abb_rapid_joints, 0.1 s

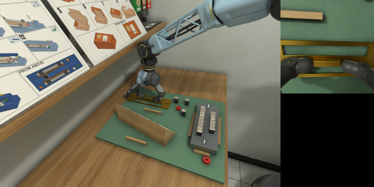R joints -17 75 -41 59 -131 -57 157, 954 -21 26, 8 0 -100, 100 -2 8, 50, tips 0 -38 160, 30 122 159, 0 35 161, -30 124 158. Torso joints 625. Camera 696 589 511, 37 -74 -56, -91 -40 -8
MoveAbsJ [-16.9,75.1,-41.0,58.7,-131.5,-56.5,157.1], vmax, fine, tool0;
g_MoveTo 49.9;
Set_thumb [0.0,-37.9,159.6];
Set_index [30.3,122.0,159.4];
Set_middle [0.0,35.3,161.4];
Set_ring [-30.3,124.0,157.7];
Set_torso [625.3];

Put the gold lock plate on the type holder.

MoveAbsJ [-16.9,75.1,-41.0,58.8,-131.4,-56.4,157.1], vmax, fine, tool0;
g_MoveTo 46.1;
Set_thumb [0.0,-34.9,157.6];
Set_index [30.3,125.0,156.4];
Set_middle [0.0,32.3,159.4];
Set_ring [-30.3,125.4,157.0];
